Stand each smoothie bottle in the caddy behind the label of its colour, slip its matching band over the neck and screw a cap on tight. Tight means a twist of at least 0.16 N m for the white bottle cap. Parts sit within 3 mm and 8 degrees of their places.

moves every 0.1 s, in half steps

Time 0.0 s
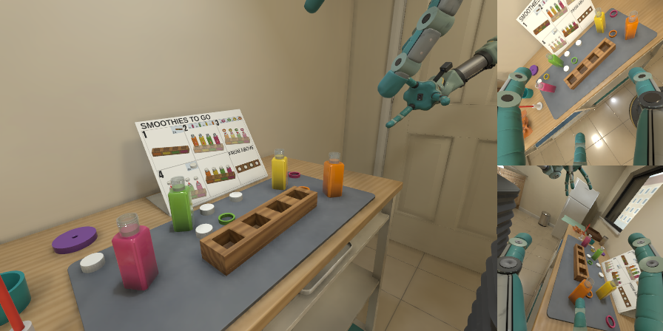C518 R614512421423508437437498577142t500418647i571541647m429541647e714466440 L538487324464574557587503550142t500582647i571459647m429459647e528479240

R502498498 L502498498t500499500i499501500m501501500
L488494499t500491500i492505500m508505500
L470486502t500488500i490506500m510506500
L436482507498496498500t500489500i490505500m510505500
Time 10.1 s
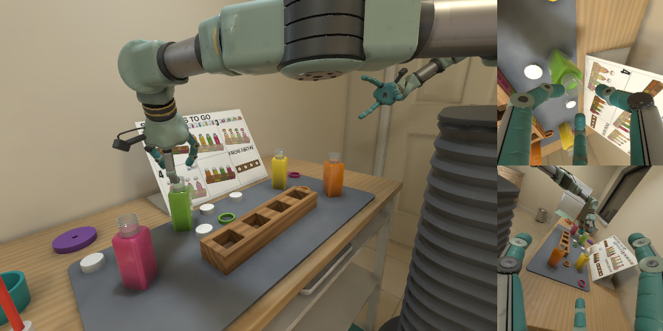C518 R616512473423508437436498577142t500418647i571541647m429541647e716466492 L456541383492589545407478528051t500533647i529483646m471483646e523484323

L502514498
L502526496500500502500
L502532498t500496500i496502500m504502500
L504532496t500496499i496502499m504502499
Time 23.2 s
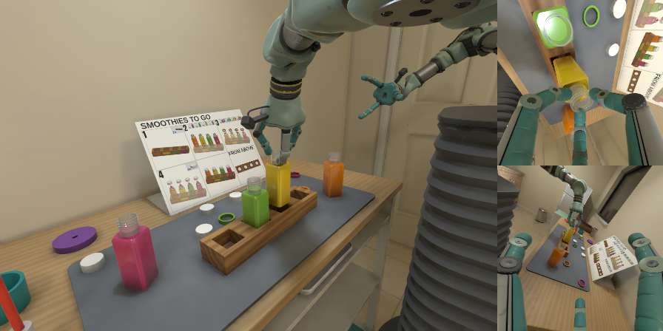C518 R616512473423508437437498577142t500418647i571541647m429541647e716466492 L518535385496592540410479538029t500523645i519489645m482489645e531476292

L504504500496492500500
L504506500498494500500
L502508498
L502510498
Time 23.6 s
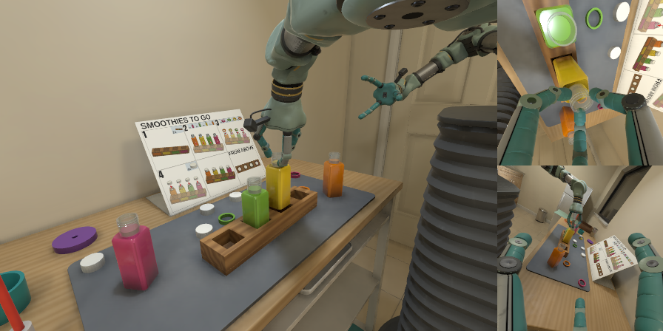C518 R616512473423508437436499577142t500418647i571541647m429541647e716466492 L518537386494592538408480534029t500523645i519489645m482489645e530477293

L502510498
L502510498
L502508498500500500500
L502508498m513511492
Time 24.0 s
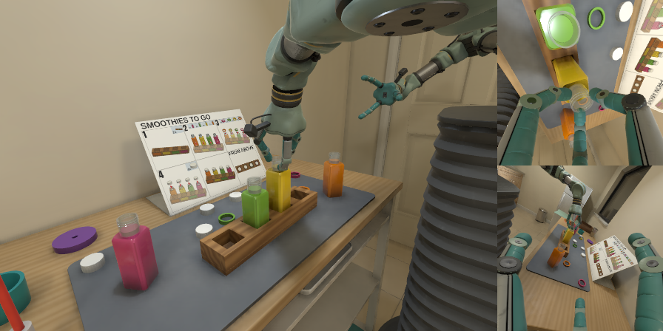C518 R616512473423508437436499577142t500418647i571541647m429541647e716466492 L518540385494592538408480534029t500523645i519489645m482489645e530478293

L502508498
L502510498
L502510498
L502510498e498496506
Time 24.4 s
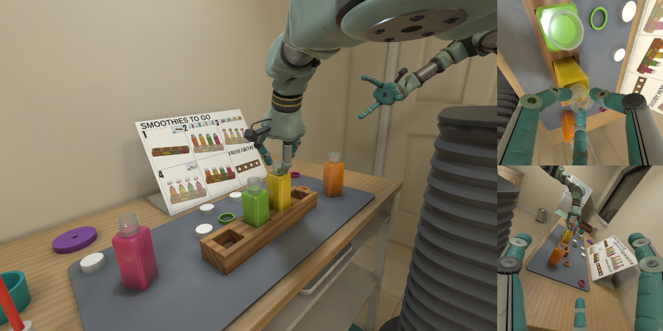C518 R616512473423508437437499577142t500418647i571541647m429541647e716466492 L518542385494592538408480534029t500524645i519489645m481489645e530478293

L502510498
L502508500
L502510498
L502510498
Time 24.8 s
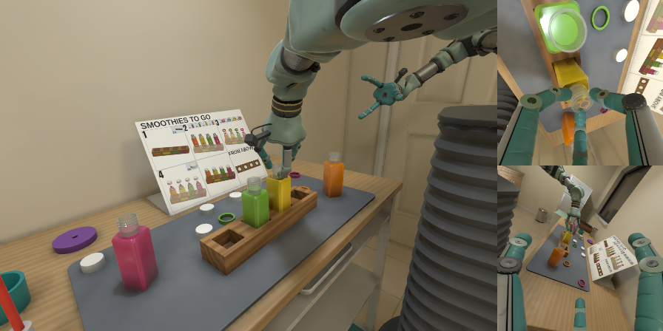C518 R616512473423508437437499577142t500418647i571541647m429541647e716466493 L518545386494592538408480534029t500524645i519489645m481489645e530478294

L500510498
L500508498
L502504498
L502502498
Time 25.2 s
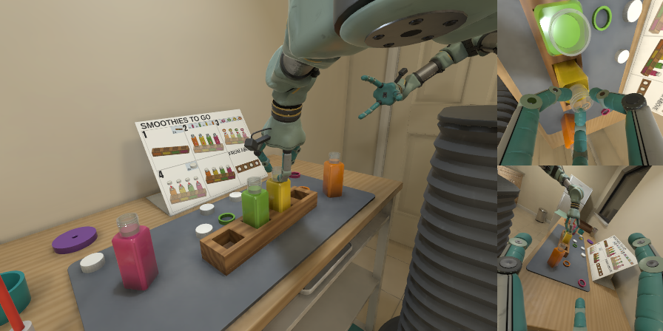C518 R616512473423508437437499577142t500418647i571541647m429541647e716466493 L518547386494592538408480534029t500524645i519489645m481490645e529479294

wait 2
L502496498t500489496i487509493m511508495
L502494498t500496499i495503498m504503499
Lt500501500i501500500m499500500
L502494498t500502500i502499500m498499500
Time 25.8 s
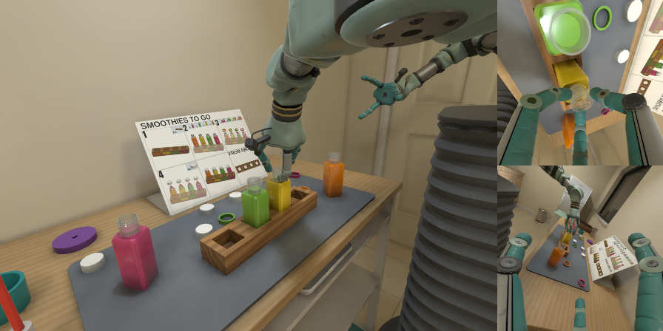C518 R616512473423508437437499577142t500418647i571541647m429541647e716466493 L518546386494592538408480534031t500525646i520489646m480489646e529479294

Lt500503500i503498500m497499500
Lt500504500i503498500m497498500
Lt500505500i506497500m495497500
Li505497501m495496501
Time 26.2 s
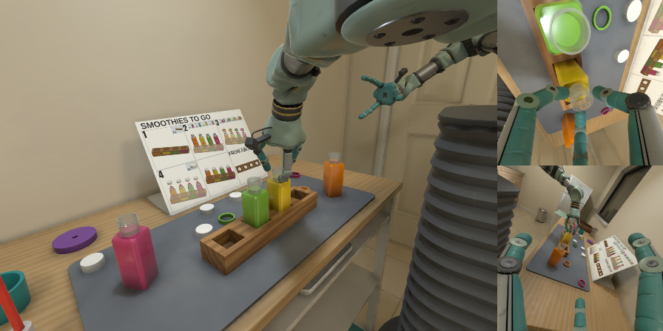C518 R616512473423508437436498577142t500418647i571541647m429541647e716466493 L518546385494592538408480534040t500530646i523487646m476487646e529479294

Li504497501
L500494498t500502501i504498501m497498501
L500476498
L498456496i502499500m498499500
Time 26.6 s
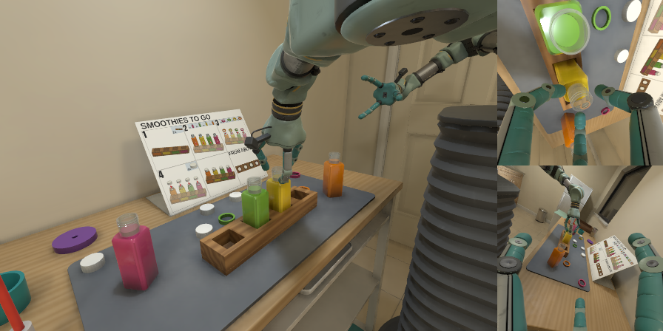C518 R616512473423508437436499577142t500418647i571541647m429541647e716466493 L518546385494592538408480534048t500532647i528484646m473484647e530479294

L485442487500494504500t500501500
L463442472497488510500
L434456452497472520500
L413470437497458528500
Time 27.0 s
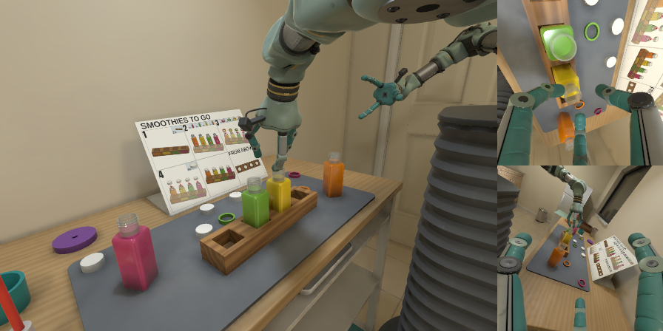C518 R616512473423508437436498577142t500418647i571541647m429541647e716466493 L512536382487592536407476528051t500534647i529483646m471483647e531476291

L400486429499444526500
L394492426503436518500
L392498424510432507500e511506479
L392498424514434499500
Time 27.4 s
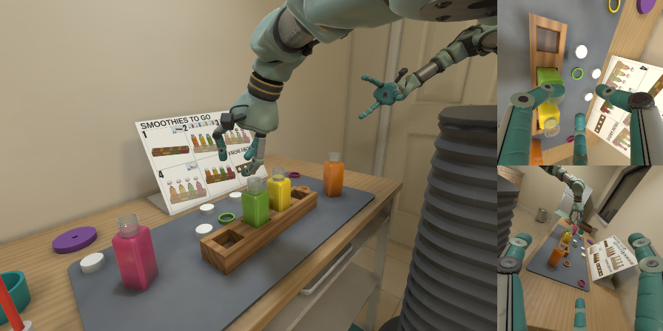C518 R616512473423508437437498577142t500418647i571541647m429541647e716466493 L495534371466589529406465498051t500534647i529483646m471483647e534478285

L392498424518436493500
L392498424519436491500
L390498424519436491500
L392498426514438493500
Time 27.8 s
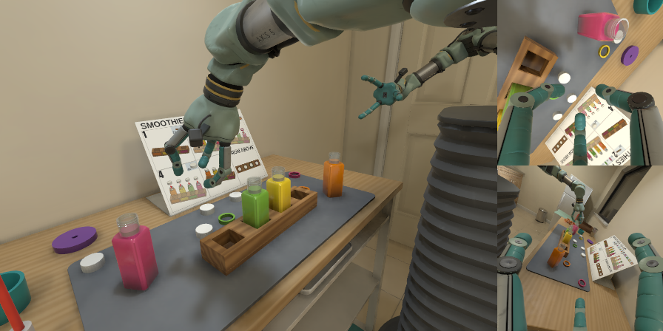C518 R616512473423508437437498577142t500418647i571541647m429541647e716466493 L473535356459588523416473454051t500534647i529483646m471483647e535479282

L392500428508444494500
L396504430502452496500
L409512439498466498500
L429522450498480500500e480500541
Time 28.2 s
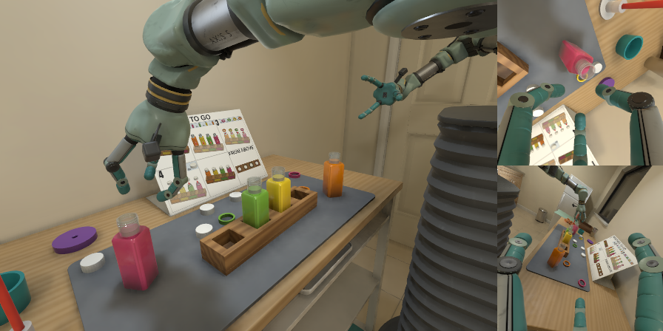C518 R616512473423508437437499577142t500418647i571541647m429541647e716466493 L454536343457589513433478429051t500534647i529483646m471483647e532479288

L458530470
L481528483500496502500
L498520496
hold
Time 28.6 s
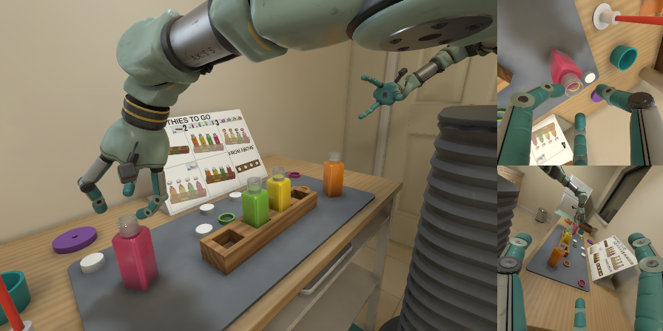C518 R616512473423508437437498577142t500418647i571541647m429541647e716466493 L448541339456589511436477427051t500534647i529483646m471483647e531480291

hold
hold
hold
L502504498
L502512496500502500500
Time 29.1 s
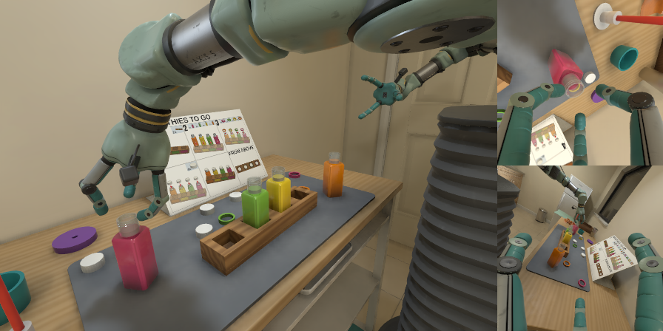C518 R616512473423508437437498577142t500418647i571541647m429541647e716466493 L448542339456589511436477427051t500534647i529483646m471483647e531481291

L502524496
L502528498t500495500i497502500m504502500
L504528500t500496499i496502499m504502499
L504522500t500492498i490506497m510506497
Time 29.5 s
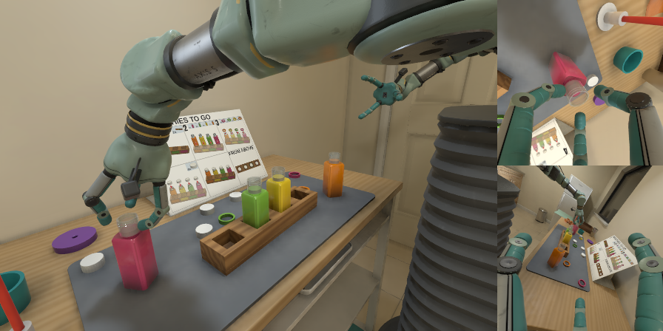C518 R616512473423508437437498577142t500418647i571541647m429541647e716466493 L448546339456589511435477427047t500531647i528484646m473484647e530483291

L504514500t500494500i495503500m505503500
L502506498t500490501i492505501m508505501
Lt500491501i493504502m507504502
Lt500497498i495503498m505503498
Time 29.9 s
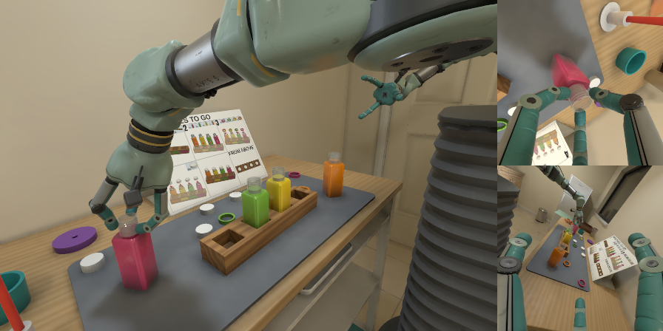C518 R616512473423508437436498577142t500418647i571541647m429541647e716466493 L448549339456589511435477427031t500523648i521488647m479488647e530483291

Lt500491494i487507492m513508491
Lt500486491i481511487m520511486
Li483510490m519510489
L502494500m518509491
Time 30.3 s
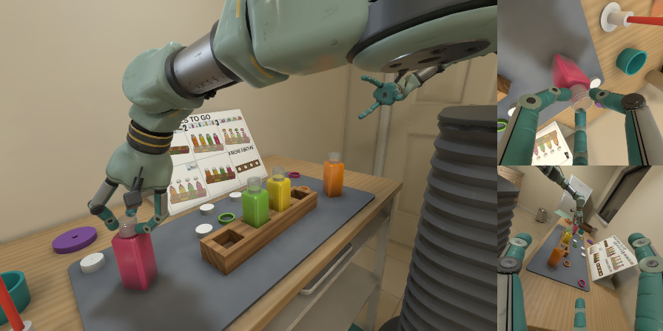C518 R616512473423508437436499577142t500418647i571541647m429541647e716466493 L448549339457589511435477427029t500523645i519489645m480489645e530484292

L502478500t500487494
L504460500
L514432505500508500500
L528414507500516498500
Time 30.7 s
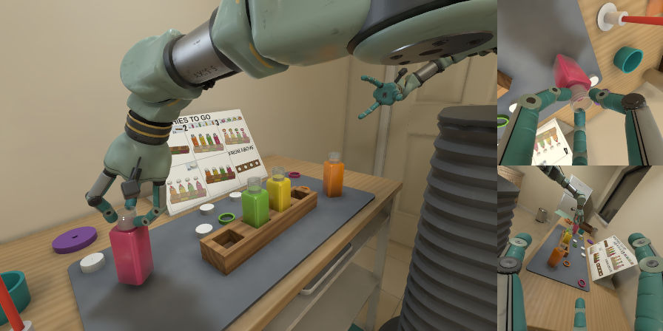C518 R616512473423508437436499577142t500418647i571541647m429541647e716466493 L448546339456589511435477427029t500523645i519489645m481488645e531482291

L547410517498526496500
L567420522496534496500
L585440529496538496500
L594456533498542496500m517511491
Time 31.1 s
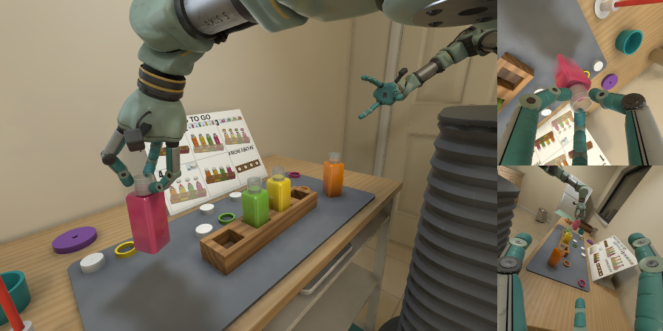C518 R616512473423508437436498577142t500418647i571541647m429541647e716466493 L458531343461590518422478442029t500523645i519489645m481488645e534478285

L600474535498542496500
L600484535500542498500
L602496536500540498500
L598502535502534498500
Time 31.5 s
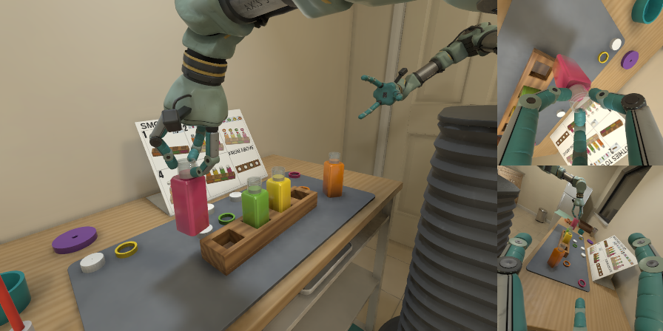C518 R616512473423508437436498577142t500418647i571541647m429541647e716466493 L476528349468591526409478463029t500523645i519489645m481489645e538479278

L584516531500524498500
L561526521500514498500
L535532512
L516530505
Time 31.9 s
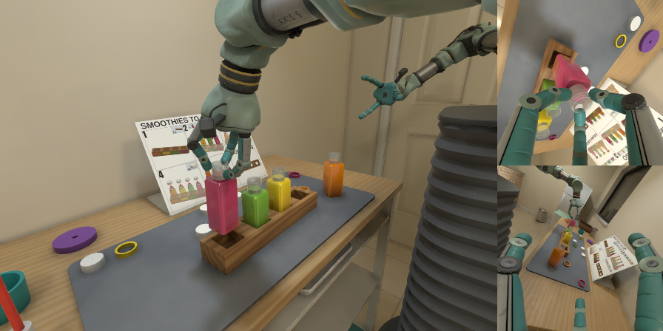C518 R616512473423508437436498577142t500418647i571541647m429541647e716466493 L488532354472591529406479474029t500523645i519489645m481489645e540481275

L506520500
hold
hold
hold
hold
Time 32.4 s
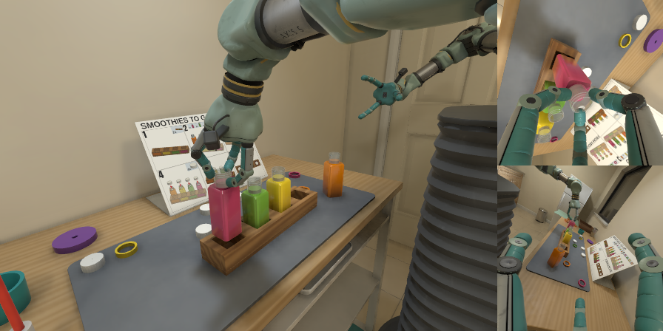C518 R616512473423508437436499577142t500418647i571541647m429541647e716466493 L488535354472591530406480474029t500523645i519489645m481489645e540482275

hold
hold
L500494500
hold
L502494500
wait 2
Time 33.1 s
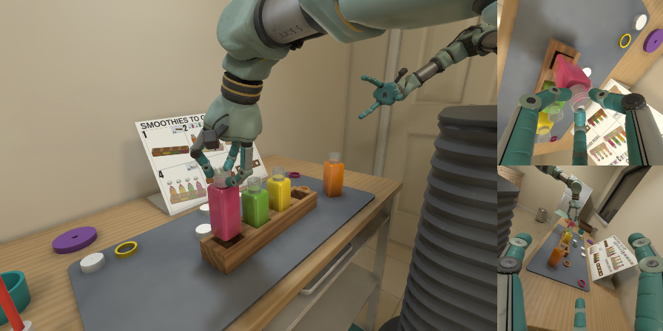C518 R616512473423508437437499577142t500418647i571541647m429541647e716466493 L488535354472591530406480474029t500523645i519489645m481489645e539481275

L502496498
L502500498502502500500
L502502496502504500500
L502502496502506498500
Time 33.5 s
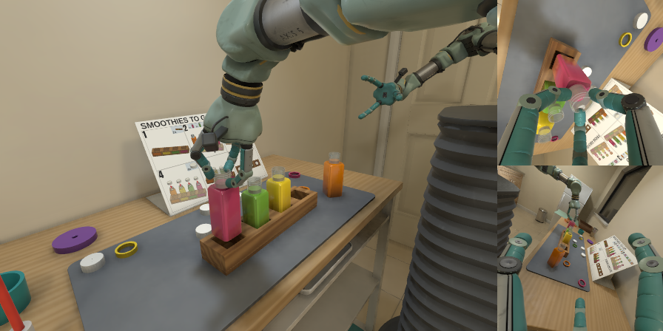C518 R616512473423508437436499577142t500418647i571541647m429541647e716466493 L488536354473591531405480475029t500523645i519489645m481489645e540482275

L502502496
L502506498t500488495m517512490
L502508498
L502508498
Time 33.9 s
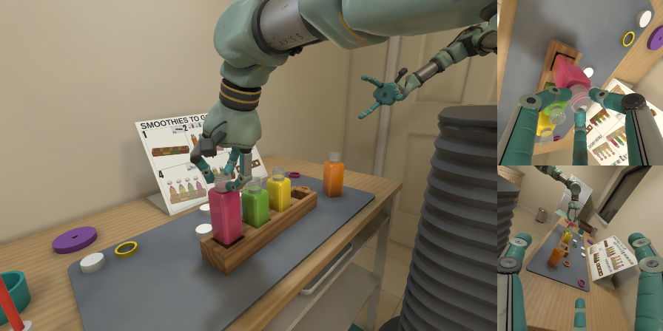C518 R616512473423508437437499577142t500418647i571541647m429541647e716466493 L488537354474591531405481476029t500523645i519489645m481489645e540482274

L502508498
L504508498
L504508498
L504508500
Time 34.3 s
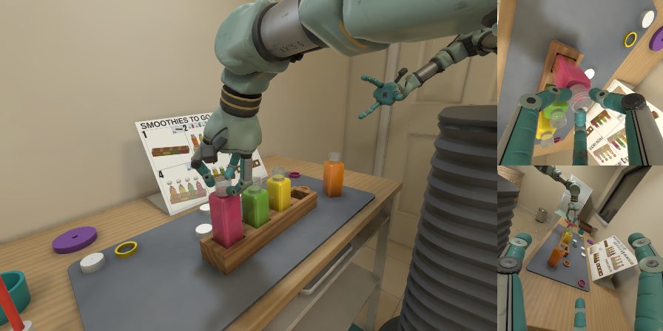C518 R616512473423508437436499577142t500418647i571541647m429541647e716466493 L488540353474591531405481476029t500523645i519489645m481489645e540483274

L502508500
L502508500e498496506
L502508498e498494504
L502506498
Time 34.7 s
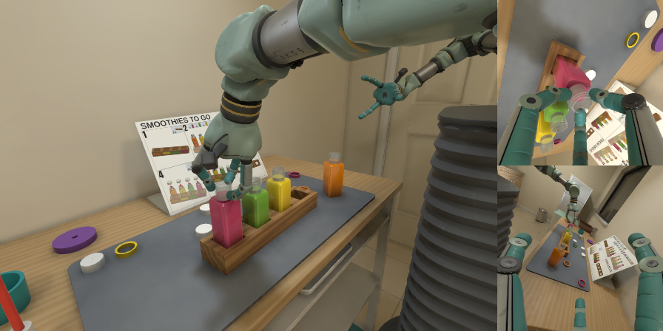C518 R616512473423508437436499577142t500418647i571541647m429541647e716466493 L488542354474591531405481476029t500523645i519489645m481489645e540483275

L502508498
L502508500
L502508500
L502508500
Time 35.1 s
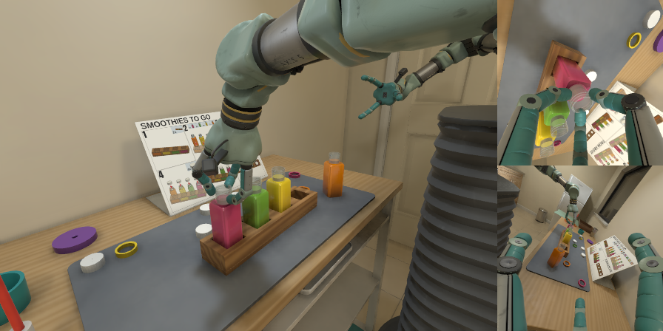C518 R616512473423508437436498577142t500418647i571541647m429541647e716466493 L488544354474591531405481476029t500523645i519489645m481489645e540483275

L504508498
L504508498
L502506498
L502506500
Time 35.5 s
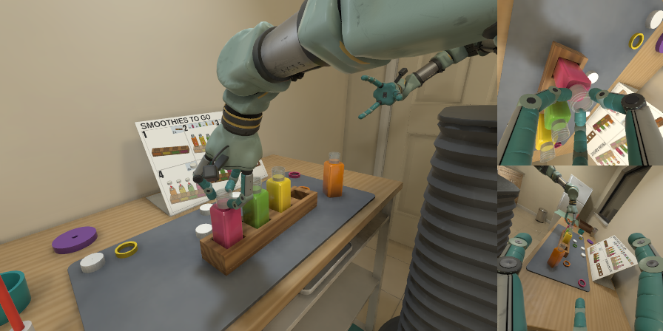C518 R616512473423508437436499577142t500418647i571541647m429541647e716466493 L488546353474591531405481476029t500523645i519489645m481489645e540483275

L502504500
hold
hold
L502496498t500491496i487508493m513508493
L502494498t500497499i496503498m505503498
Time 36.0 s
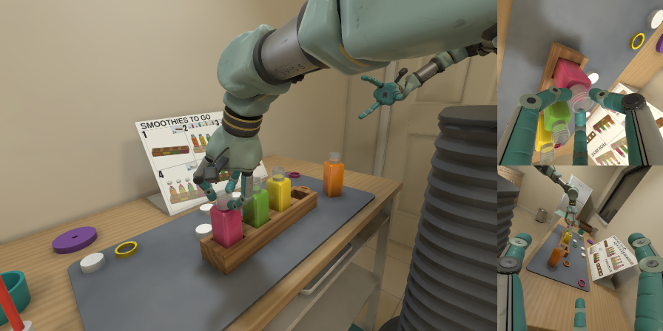C518 R616512473423508437437498577142t500418647i571541647m429541647e716466493 L488547354474591531405481476029t500523645i519489645m480489645e539483275

L502492498t500501500i501500500m499500500
Lt500502500i502499500m498499500
Lt500503500i502498500m497499500
Lt500504500i503498500m497498500
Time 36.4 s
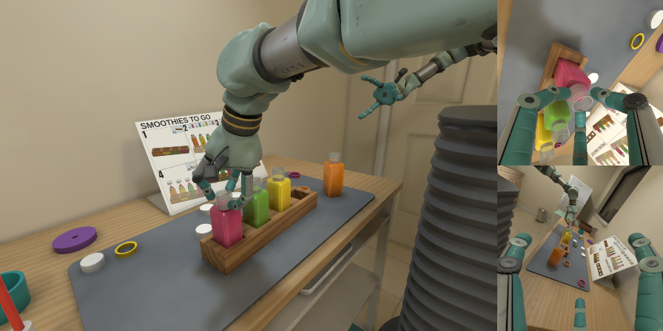C518 R616512473423508437436499577142t500418647i571541647m429541647e716466493 L488546354474591531405481476034t500526645i521488645m478488646e540483275

Lt500505501i505497501m495497501
Lt500504501i505497501m495497501
L502494498t500504501i505497501m496497501
L502478498m497498500
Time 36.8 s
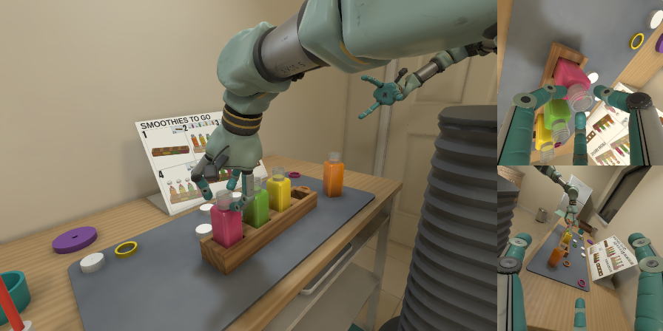C518 R616512473423508437436498577142t500418647i571541647m429541647e716466493 L488546354474591531405481476046t500531646i526485646m473485646e540483275

L504458502t500502500
L519442515500502502500i502499500m499499500
L538442532498504506500t500501500
L563454553495506512500
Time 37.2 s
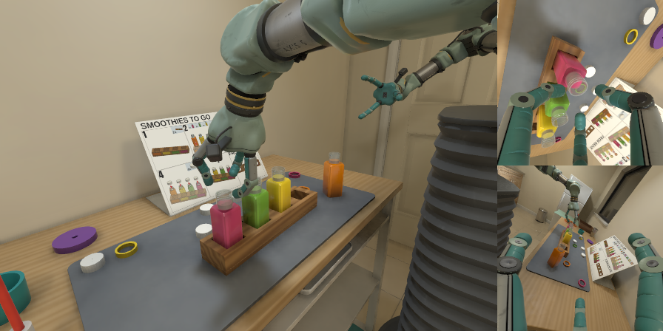C518 R616512473423508437436498577142t500418647i571541647m429541647e716466493 L490539355473591531405480477050t500533647i529484646m471484646e540482275

L582470571493508516500
L594484581493514516500e471474549
L596492583493518514500
L596496581496524508500
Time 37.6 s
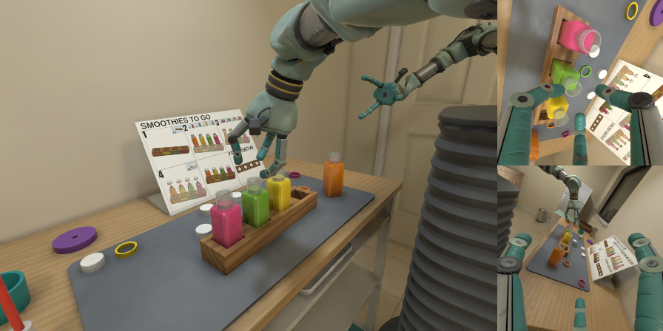C518 R616512473423508437437499577142t500418647i571541647m429541647e716466493 L505534369467590530406470485051t500533647i529483646m471483646e536478282

L596496581498526504500
L596498581500528500500
L594498581502528498500
L596498581502528496500e470482582
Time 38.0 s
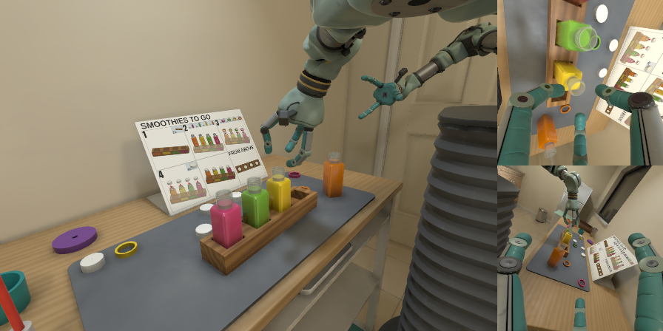C518 R616512473423508437436499577142t500418647i571541647m429541647e716466493 L522534384470589534405468501051t500533647i529483646m471483646e530475294

L596498581502528496500e473478593
L596498581502528494500
L594498581502528492500
L592496581503528488500
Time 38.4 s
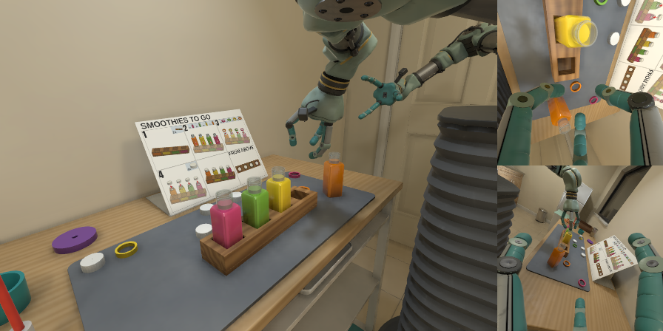C518 R616512473423508437437499577142t500418647i571541647m429541647e716466493 L539534398479590539406471517051t500533647i529483646m471483646e526471311

L592496581503528488500
L592502579501524488500e492496608
L590506577501518490500e500496616
L580514568498512492500
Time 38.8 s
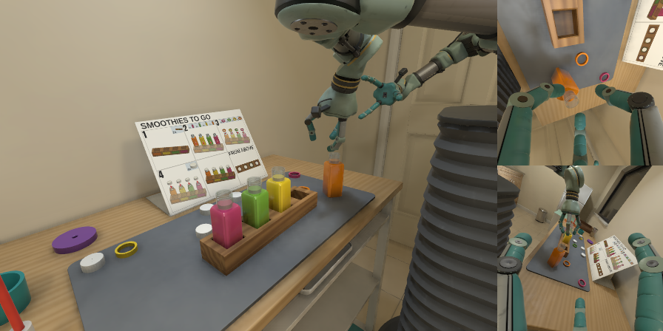C518 R616512473423508437437499577142t500418647i571541647m429541647e716466493 L556535413491591542408477531051t500533647i529483646m471483646e524470330

L567524556500508496500
L540530534
L519530513
L504520500
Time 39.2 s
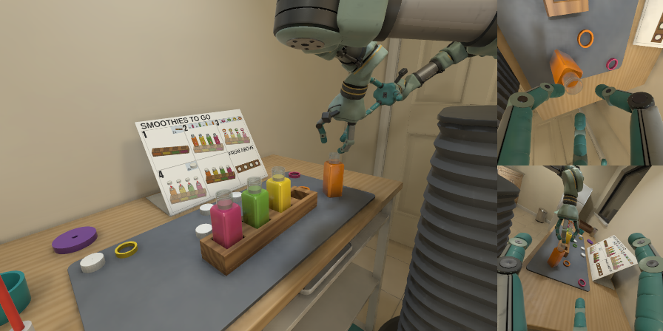C518 R616513474423508437437499577142t500418647i571541647m429541647e716466493 L565539421494591541408479534051t500533647i529483646m471483646e525473343

hold
hold
hold
hold
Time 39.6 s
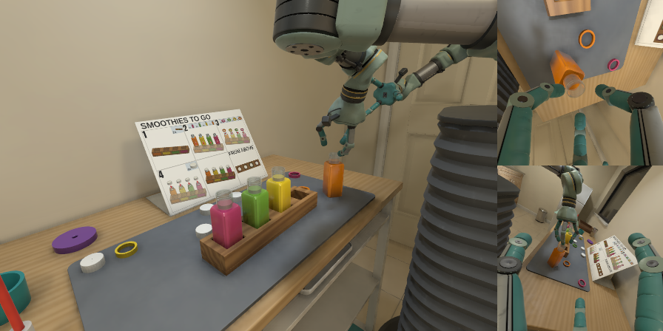C518 R616512473423508437436498577142t500418647i571541647m429541647e716466493 L565541421495591542408479534051t500533647i529483646m471483646e525474343

hold
L500498496
L498500494
hold
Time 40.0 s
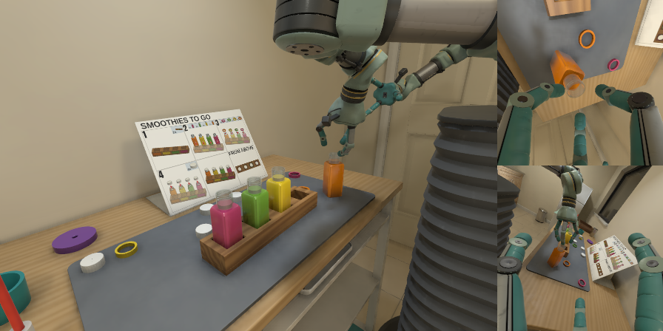C518 R616512473423508437437499577142t500418647i571541647m429541647e716466493 L565541421495591542408479534051t500533647i529483646m471483646e525474343

hold
hold
L500504500
L500514502498498500500
L500524502
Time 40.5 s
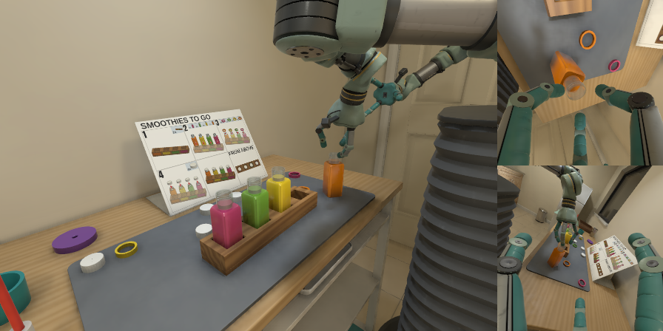C518 R616512473423508437436498577142t500418647i571541647m429541647e716466493 L565542421494591541408479534051t500533647i529483646m471483646e525475343

L500530500t500496500i497501500m503502500
L500528498i496502500m504502500
L500524496t500492500i493504500m507504500
L500514496t500488500i490506500m510506500
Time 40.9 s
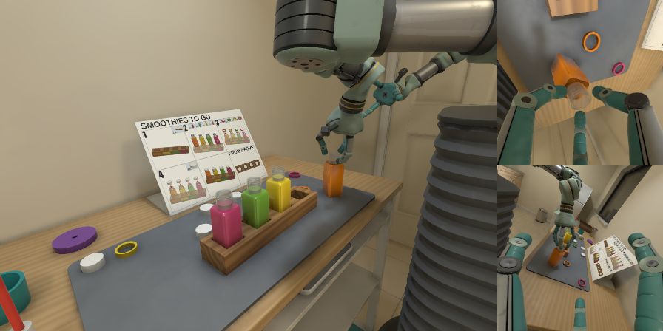C518 R616512473423508437437499577142t500418647i571541647m429541647e716466493 L565548421494591541408479533039t500527647i524486646m476486647e525479344

L500508498t500488500i490506500m510506500
Lt500498500i495503500m504503500
Lt500496498i496502498m505503498
Lt500489495i488507494m513507493
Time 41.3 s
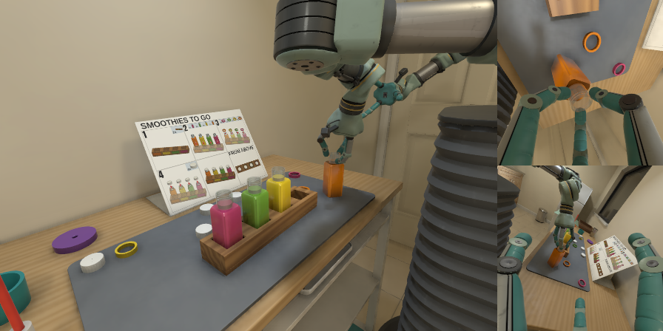C518 R616512473423508437436498577142t500418647i571541647m429541647e716466493 L565549421494591541408479533031t500524647i521488647m480489647e525480344

Lt500482491i481511489m521511488
Lt500481491i479512488m521512487
L500496496
L500480496t500483492
L500460496500498500500i480512489e502472498
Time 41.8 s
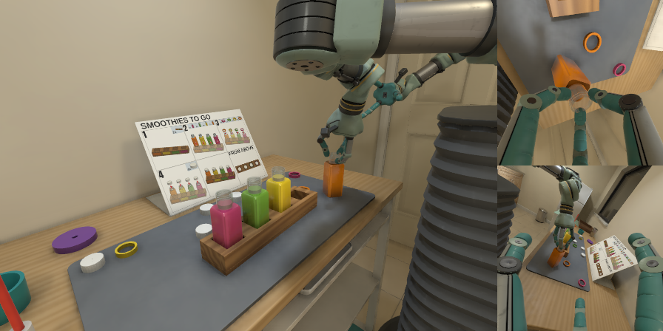C518 R616512473423508437436499577142t500418647i571541647m429541647e716466493 L565549421494591540408480533028t500522646i520489646m481489646e525480344

L492432494500488498500m520512489e504452492
L483414485498478498500e505438482
L467414474496466498500
L456426468496460498500
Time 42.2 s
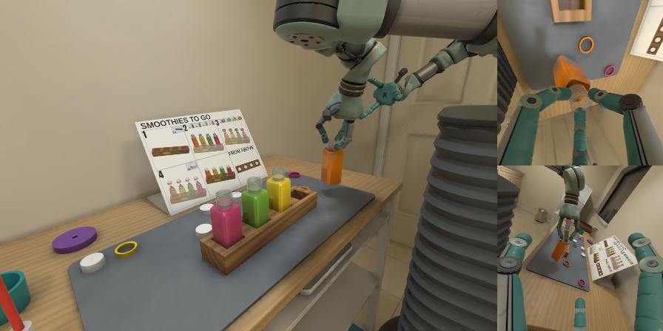C518 R616512473423508437436499577142t500418647i571541647m429541647e716466493 L562536420491592538405481523028t500522646i520489646m481489646e525470342

L444444461496456498500
L436460457496456498500
L430474452496454500500
L428484452498454500500
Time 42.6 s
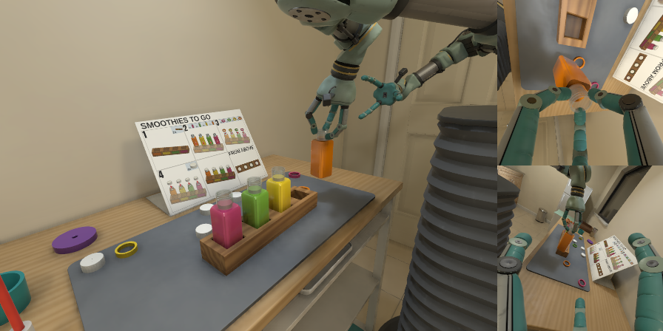C518 R616512473423508437436499577142t500418647i571541647m429541647e716466493 L551528413482593532402482497028t500522646i520489646m481489646e525465333

L427494450500456502500
L427502450500460502500e499504450
L434514454500470502500e498510454
L448524463500480502500e498516464
